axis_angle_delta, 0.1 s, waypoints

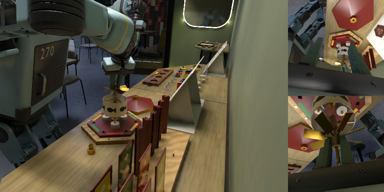R 353 -29 200, -23 33 -92, -83 -56 1, 16. L 358 353 320, -13 -40 -91, 95 -32 1, 50. Base. Camera 532 -796 468, -7 93 -37, 99 9 4

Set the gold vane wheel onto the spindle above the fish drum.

right position: -0.2 0.0 -1.8; rotation: 0.36 -0.17 0.92 0.7; gripper: 0.0
left position: -0.1 0.0 -0.1
base: 0.0 0.0 0.0
